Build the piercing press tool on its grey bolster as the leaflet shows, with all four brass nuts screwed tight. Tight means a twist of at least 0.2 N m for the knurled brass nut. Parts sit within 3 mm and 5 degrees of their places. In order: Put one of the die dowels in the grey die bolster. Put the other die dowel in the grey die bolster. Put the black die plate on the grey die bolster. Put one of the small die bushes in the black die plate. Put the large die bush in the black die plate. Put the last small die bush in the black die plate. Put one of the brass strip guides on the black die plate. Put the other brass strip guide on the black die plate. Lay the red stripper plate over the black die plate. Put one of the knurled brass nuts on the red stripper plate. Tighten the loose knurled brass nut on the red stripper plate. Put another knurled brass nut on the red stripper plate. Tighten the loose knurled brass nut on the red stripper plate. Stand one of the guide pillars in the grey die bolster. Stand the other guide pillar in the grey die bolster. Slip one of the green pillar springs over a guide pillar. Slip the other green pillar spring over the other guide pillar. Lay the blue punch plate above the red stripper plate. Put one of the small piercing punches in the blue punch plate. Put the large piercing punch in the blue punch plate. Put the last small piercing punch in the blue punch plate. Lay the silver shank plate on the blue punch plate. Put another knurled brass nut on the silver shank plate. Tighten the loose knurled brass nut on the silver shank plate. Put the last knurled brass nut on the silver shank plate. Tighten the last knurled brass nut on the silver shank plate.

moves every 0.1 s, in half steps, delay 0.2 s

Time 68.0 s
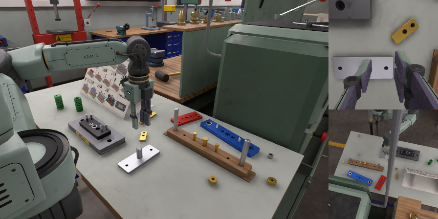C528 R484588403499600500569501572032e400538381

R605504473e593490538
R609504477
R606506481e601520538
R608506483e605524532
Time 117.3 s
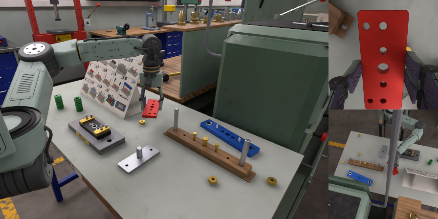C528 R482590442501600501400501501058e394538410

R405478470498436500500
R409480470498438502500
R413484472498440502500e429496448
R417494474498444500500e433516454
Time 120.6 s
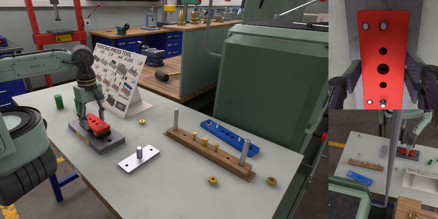C528 R431599423500600500431500428066e352548381

hold
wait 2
R504476502
R514456508
R543462521e537468533
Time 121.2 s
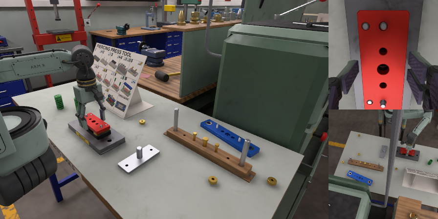C528 R431598423500600500431500428069e352547381

R571478534e559468557
R585488540
R587492542
R589492542
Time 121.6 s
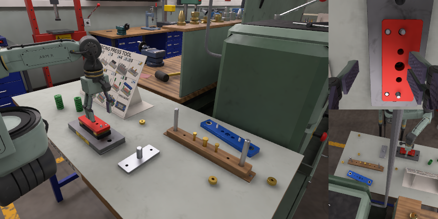C528 R442591429500600500431500428069e363541392

R587494542e579486554
R587496540e579488548
R585500540e579496544
R571522534e567512538
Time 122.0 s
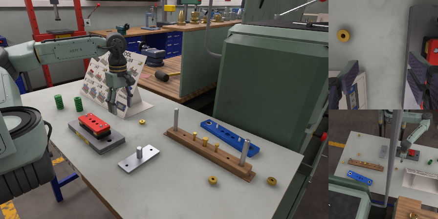C528 R461589438500600500431500428069e381539404

R555542527e551520531
R530550515e524522519
R512546508e504522510
R502530502e498514504
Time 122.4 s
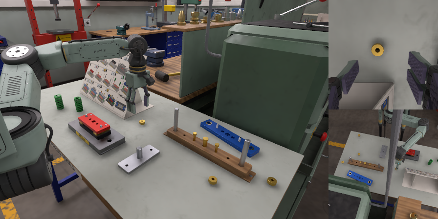C528 R475595445500600500431499428069e392542411

hold
hold
hold
R498522500500500500473
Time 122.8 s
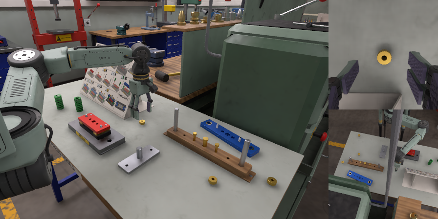C528 R476600445500600500431500428069e392544412

R498542498
R500546498
R500540500
R500522500
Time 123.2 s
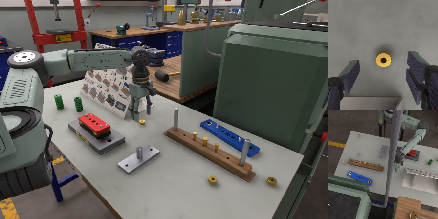C528 R476606445500600500431500428059e391548412

R500506500
hold
hold
R500500500500500500460
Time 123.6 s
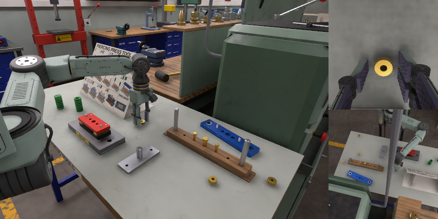C528 R476610445500600500431500428042e391549413

R500500500500500500460
R500500500500500500460
hold
hold
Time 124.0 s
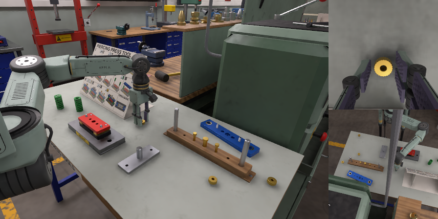C528 R476610445500600500431500428027e391549413

hold
hold
hold
R496486498500498500500
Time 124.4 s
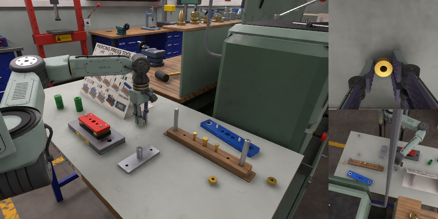C528 R476610445500600500431500428023e391549413

R488464496500494500500e490476488
R464452493500484500500e469468477
R432454486500468500500e445468463
R413462480498458500500e429472452
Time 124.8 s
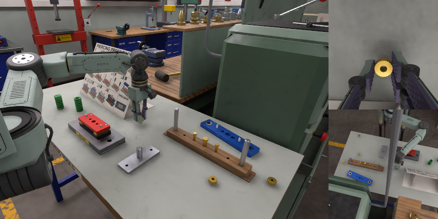C528 R472604444500600501435501424023e388545410

R406462480498452500500e425472444
R405462478498452500500e429474440
R407464478498454500500e434474436
R408464480498454502500
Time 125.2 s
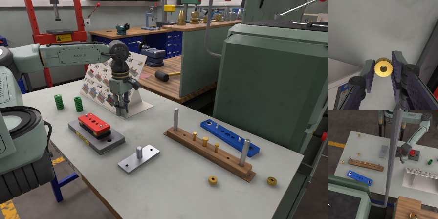C528 R452595440501600501464501407023e372539398

R408464480498454502500e440496437
R407466478500454500500e441514441
R408472480500454500500
R426492484498464502500
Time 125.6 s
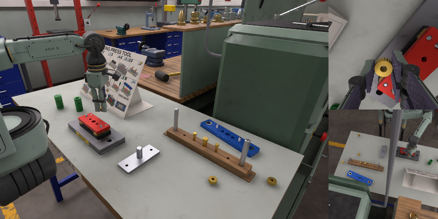C528 R432587435501600501499501400023e358538384

R454520491498482502500
R482530496
R494518498500498500500
hold
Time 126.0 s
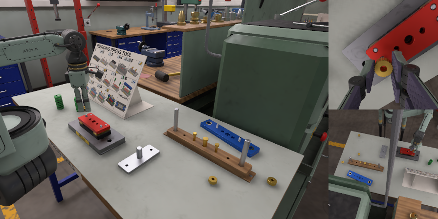C528 R421589433500600500515500401023e351540376

R500498500500500500500
R500500502
R500506502
R500514500
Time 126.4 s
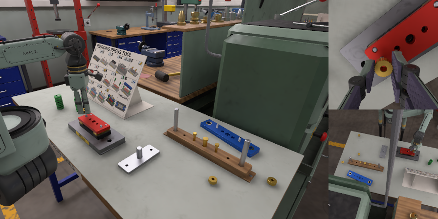C528 R421590433500600500516500401023e351540376

R502516500
R502514502
R500508500
R500504500
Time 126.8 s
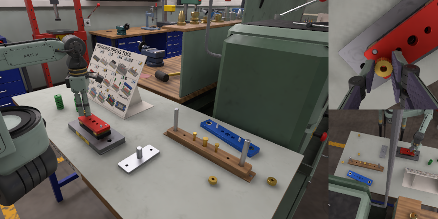C528 R421593433500600500516500401023e351541376

hold
hold
R500502500500548500500e498516506
R500502500500596500500
R500502500500614500500e496542516
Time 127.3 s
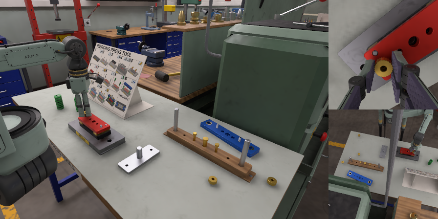C528 R421593433500600500502500400023e351543377

R500502500500616500500e498526510
R500502500500614500500e500504502
R500502500500616500500e500508504
R498502500500616500500e500500500
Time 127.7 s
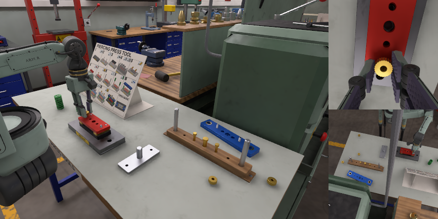C528 R421593433500600500426500433023e350548379

R498502500500614500500e500506502
R500502500500614500500e500500500
R500502502500614500500e500500500
R500502502500612500500e500500500
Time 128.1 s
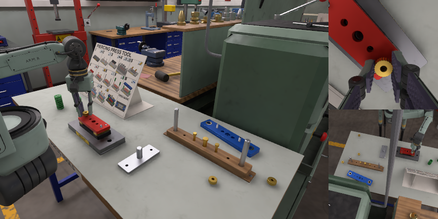C528 R421593433500600500401500515023e350549379

R500502502500614500500e500500500
R500502502502616500500e498502498
R500502502502616500500e500498498
R500502502500616500500e500504502
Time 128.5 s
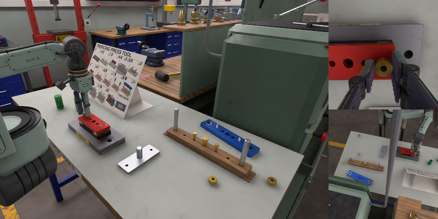C528 R421593433500600500447500585023e350549379

R502502502500614500500e500498500
R502502502500614500500e498508502
R502502500500614500500e500500500
R502502500500616500500e500500500
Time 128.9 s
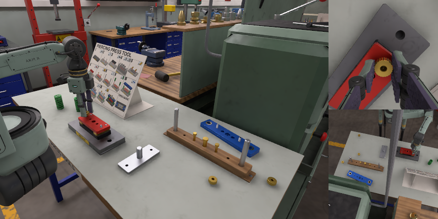C528 R421593433500600500530500595023e350549379

R502502500500616500500e500500500
R502502500500616500500e500502500
R502502500500614500500e500506502
R502502500500616500500e500500500
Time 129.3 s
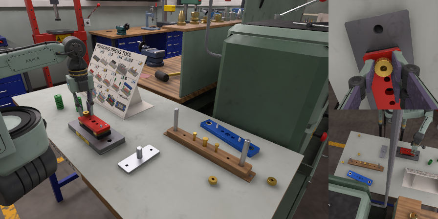C528 R421593433500600500592500539023e350549379

R502502500498614500500e500510506
R500502498498614500500e498528510
R500502498500606500500
R500502498500566500500e500522508
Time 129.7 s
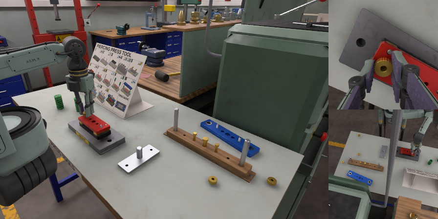C528 R421593433500600500589500454023e350552380

hold
hold
hold
R500502498498500500510
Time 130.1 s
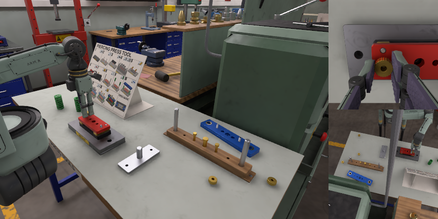C528 R421593433500600501572500430023e350555381

R500502498498500500507
hold
hold
R500500500500474500500
R500500502500430500500e500478492
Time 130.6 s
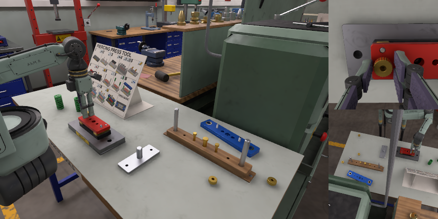C528 R421594433500600500571500430030e350555381

R500500500500400500500
R500498500500392500500e502462486
R500498500500392500500
R500500500500390500500e504456482
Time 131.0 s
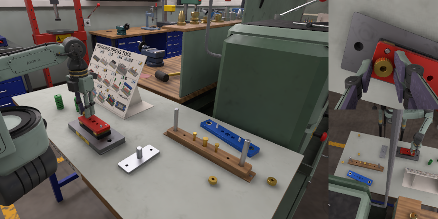C528 R421594433500600500597500477030e350549379

R500500500500392500500
R500500500500392500500e506462484
R500498500500390500500e502486494
R498500500500392500500
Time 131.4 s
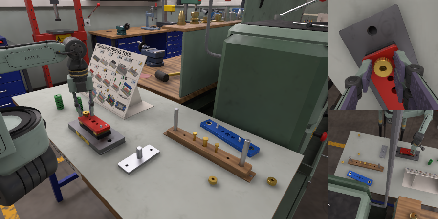C528 R421594433500600500583500556030e351540376

R500500500500392500500e500496498
R500500500500392500500
R500500500500392500500e500504502
R500500500500392500500
